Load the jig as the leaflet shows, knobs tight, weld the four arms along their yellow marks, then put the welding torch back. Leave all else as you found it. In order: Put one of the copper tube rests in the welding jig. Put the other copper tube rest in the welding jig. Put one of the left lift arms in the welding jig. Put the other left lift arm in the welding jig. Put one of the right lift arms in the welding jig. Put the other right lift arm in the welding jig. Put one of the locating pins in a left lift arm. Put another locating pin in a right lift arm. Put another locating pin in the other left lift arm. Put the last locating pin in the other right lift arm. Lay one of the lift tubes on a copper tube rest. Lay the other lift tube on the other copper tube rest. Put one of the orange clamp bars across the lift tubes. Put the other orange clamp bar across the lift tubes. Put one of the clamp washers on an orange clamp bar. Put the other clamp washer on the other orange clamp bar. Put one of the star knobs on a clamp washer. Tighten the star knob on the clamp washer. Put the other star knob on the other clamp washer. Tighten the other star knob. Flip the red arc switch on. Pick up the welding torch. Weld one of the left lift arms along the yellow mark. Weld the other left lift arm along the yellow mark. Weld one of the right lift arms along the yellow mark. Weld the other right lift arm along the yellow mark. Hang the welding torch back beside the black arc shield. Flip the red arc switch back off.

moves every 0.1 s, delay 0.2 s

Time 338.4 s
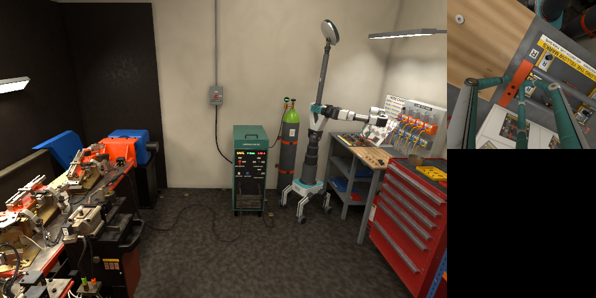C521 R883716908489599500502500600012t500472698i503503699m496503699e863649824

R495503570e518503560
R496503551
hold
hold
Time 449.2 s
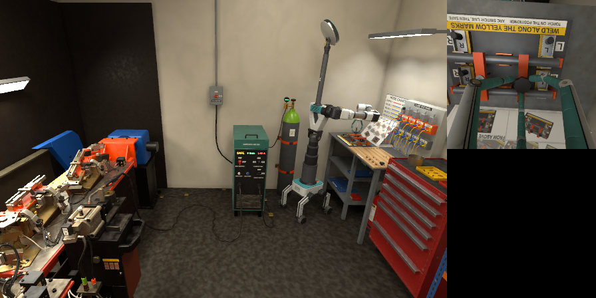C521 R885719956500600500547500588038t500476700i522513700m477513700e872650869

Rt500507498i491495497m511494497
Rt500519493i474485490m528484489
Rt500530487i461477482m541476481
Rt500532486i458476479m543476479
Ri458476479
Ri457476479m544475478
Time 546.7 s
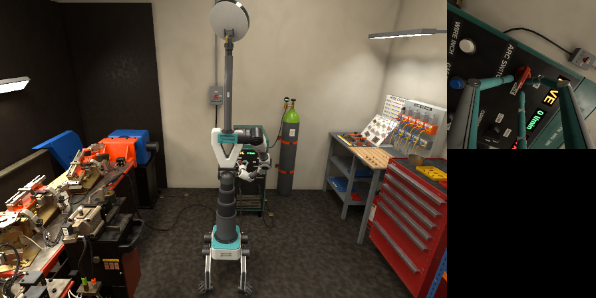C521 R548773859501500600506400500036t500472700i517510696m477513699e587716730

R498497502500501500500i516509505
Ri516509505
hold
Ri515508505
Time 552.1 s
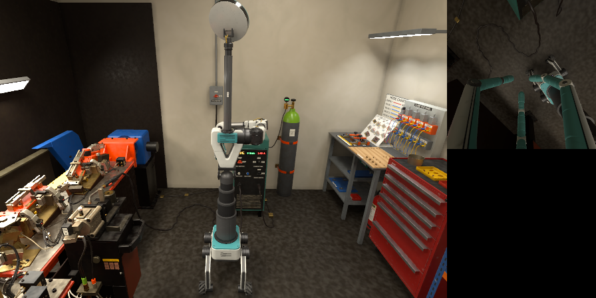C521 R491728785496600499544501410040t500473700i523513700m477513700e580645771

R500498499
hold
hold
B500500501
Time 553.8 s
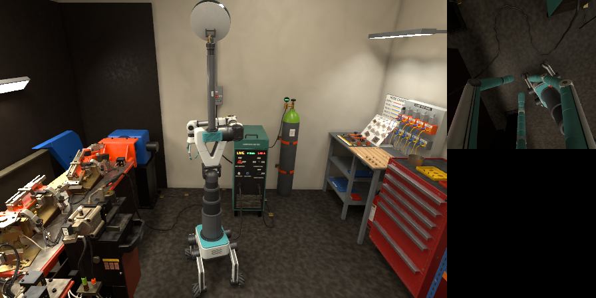C521 R417727778500600499575500433040t500473700i523513700m477513700e496645797

B514557586
B514557585
B514556583
B514554580
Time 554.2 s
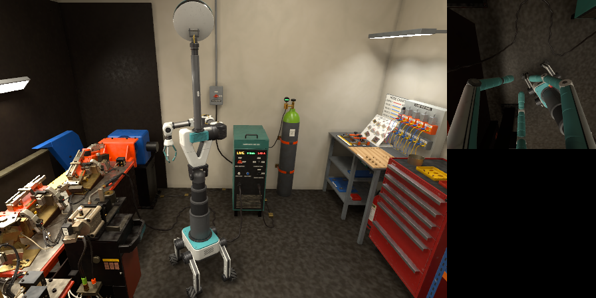C521 R370727759500600499589500454040t500473700i523513700m477513700e442645797

B513550576
B512547571
B511543565
B511538558
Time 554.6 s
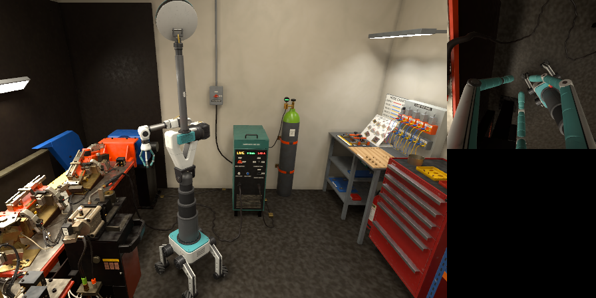C521 R332727730500600500597500475040t500473700i523513700m477513700e395645785

B509533550
B508527541
B506521532
B505515523
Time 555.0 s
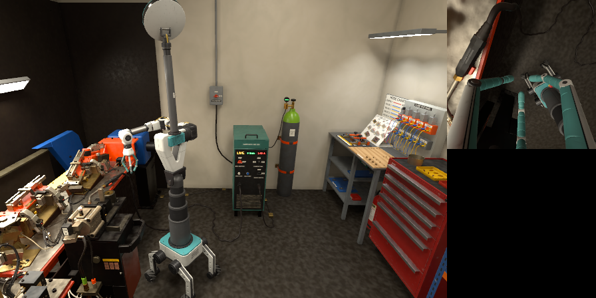C521 R309727706500600500600500491040t500473700i523513700m477513700e366645771

B503509513
hold
hold
hold
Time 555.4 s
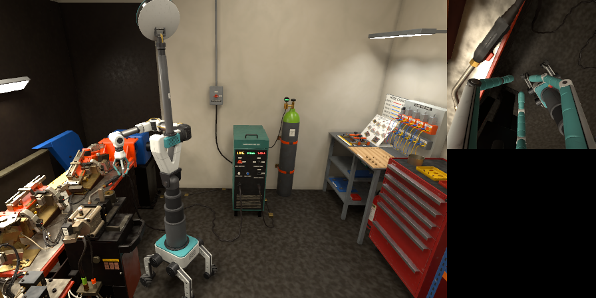C521 R302727696500600500600500496040t500473700i523513700m477513700e357645766

hold
hold
hold
hold
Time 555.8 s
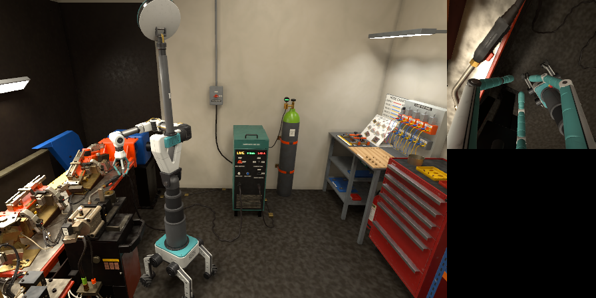C521 R303727697500600499600500496040t500473700i523513700m477513700e358645766

R483503504t500496500i504502500m496502500
R467508510t500490500i509505500m491505500
R453512515500501500500t500487500i512507500m488507500
R448513517
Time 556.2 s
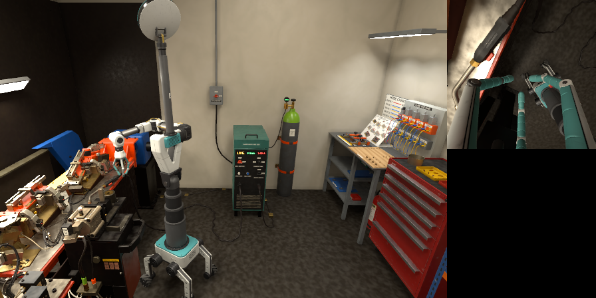C521 R300727697500600499600500496046t500470700i525515700m474514700e356646765

R447513518
R447512518
R447513518501501501500t500499500
R449512517
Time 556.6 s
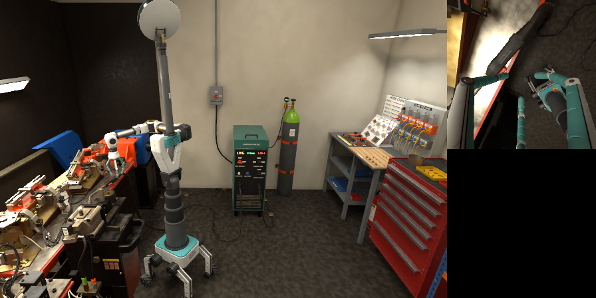C521 R284732703501600499600499496069t500459700i535521700m464520700e351649758

R463509512
hold
hold
hold
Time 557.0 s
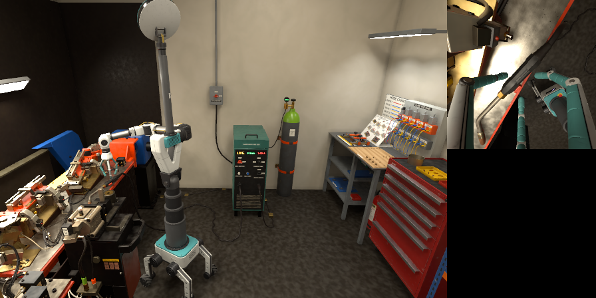C521 R270735708501600499600499495070t500459700i535521700m464520700e346651752

hold
hold
Rt500512500i516509500m484509500
hold
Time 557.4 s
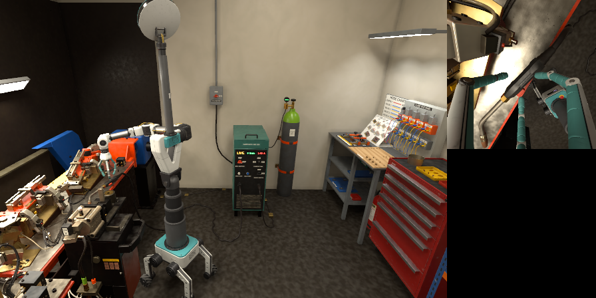C521 R268736709500600500600500495070t500459700i535521700m464520700e346651751

Rt500512500i516509500m484510500
Rt500507500i511506500m486509499
Ri509505500m488507499
Ri508504500m490505499
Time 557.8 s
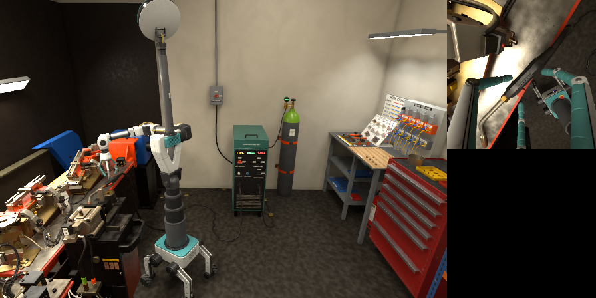C521 R268736709500600500600500495089t500473700i554531700m446531700e346651751

Ri506504500m493504500
Ri505503501
Ri505503501
Ri505503500
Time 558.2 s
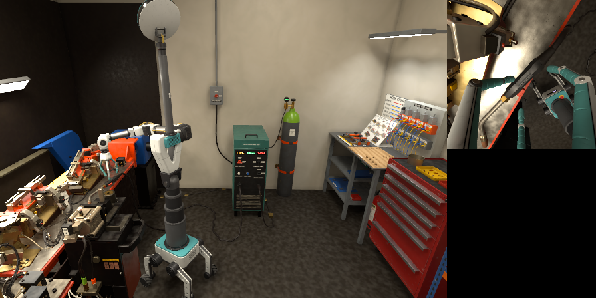C521 R268736709500600500600500495106t500476700i565538700m432539699e346651751

Ri506503500
Ri506503500
Ri506503500
Ri506504499
Ri506504499
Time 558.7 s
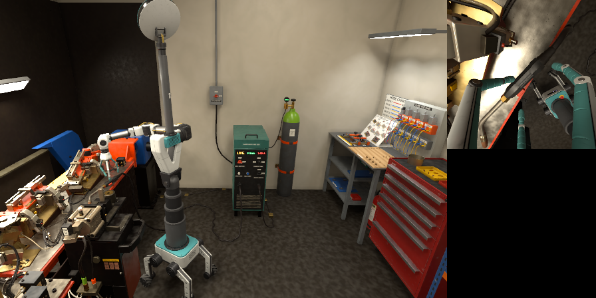C521 R268736709500600500600500495113t500476700i575543701m432540699e346651751

Ri505503499
hold
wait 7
R499512496500501500500
R498525493500502500500
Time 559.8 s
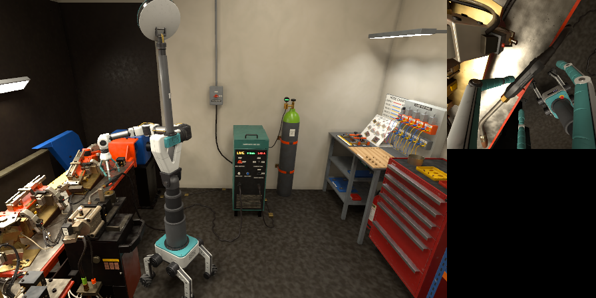C521 R268736709500600500600500495119t500476700i581547700m432540699e346651751

R498533492
R498532493500502501500
R499528496
R500523497
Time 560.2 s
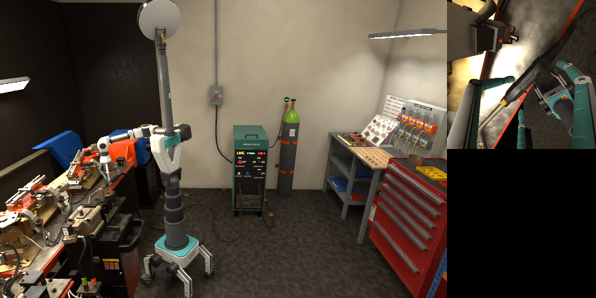C521 R267744707500600500600500493119t500476700i581547700m432540699e345655748

R500515498
hold
hold
R501500499i501498501
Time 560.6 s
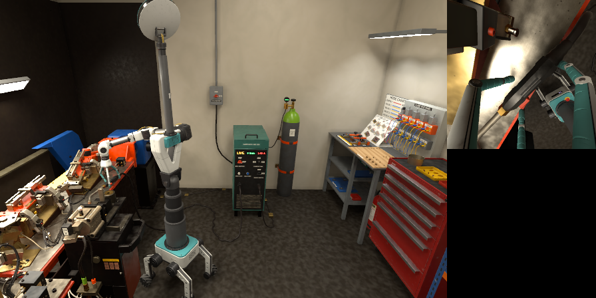C521 R267750707500600500600500492119t500476700i581548699m432540699e345659747

Ri501497501
Ri500496501
Rt500506500i496498500m505497500
hold
Rt500506500i496498500m505497500
Rt500506500i496497500m505497500
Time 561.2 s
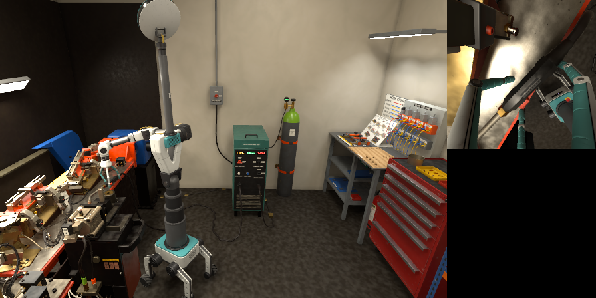C521 R267751707500600500600500492116t500477700i581547700m433539699e345659747

Rt500506500i496497500m505497500
Rt500506500i495496500m505497500
Rt500502499i495496500m505497500
Rt500500499i494495500m505497500
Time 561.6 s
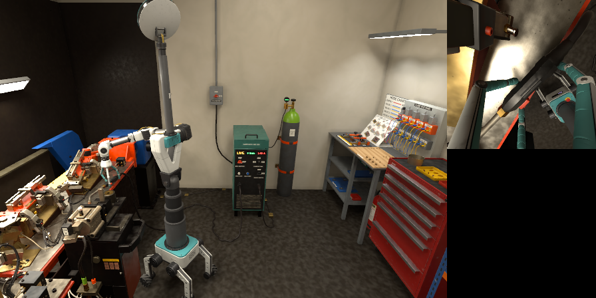C521 R267751707499600500600501492100t500487700i577546699m441534699e345659747

Ri494495501m501500500
Rt500502500i496496502m502499501
Rt500513496i481487505m518490501
Rt500524490i464478504m535480497
Rt500531485i453471502m545474493
Ri454470501m529476495
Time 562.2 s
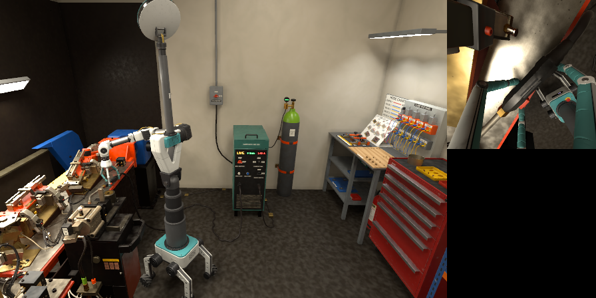C521 R267751707499600500600500492088t500488699i571544699m453531700e345659747

Rt500530486i455469501m517476496
Rt500529487i456468501m515475496
Rt500528488i457467502m515474497
Ri459467501m515474496
hold
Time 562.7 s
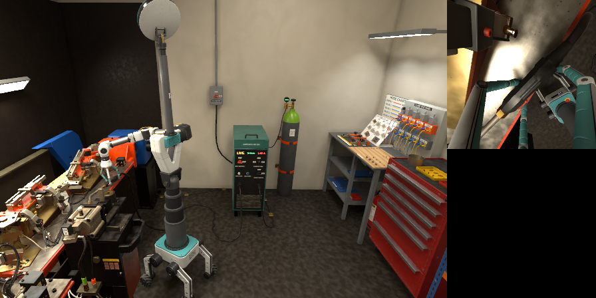C521 R267751707500600500600500492082t500489698i569543699m460530699e345659747

Rt501529487i462467501m516473496
hold
Rt501529487i464467501m515473496
hold
Rt501530487i465467501m513473496
Rt501530487m512473496
Rt501530487i466468501
R499495497t501530487m511473496
R499493497t501530488i467468502m510473497
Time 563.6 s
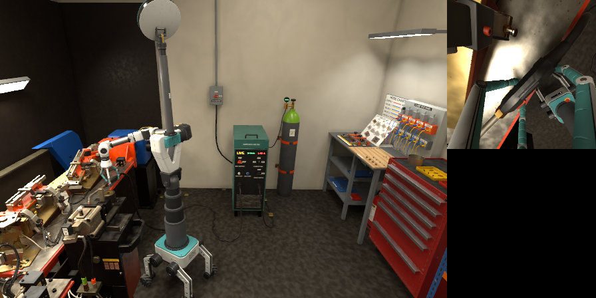C521 R268751707500600500600500492082t500487699i568540700m458527700e345659747

R499489497t501530488m509473497
R499485498t502531487i469467501
R500480498t502532487i472468501m510476497
R500475499t502533486i474468500
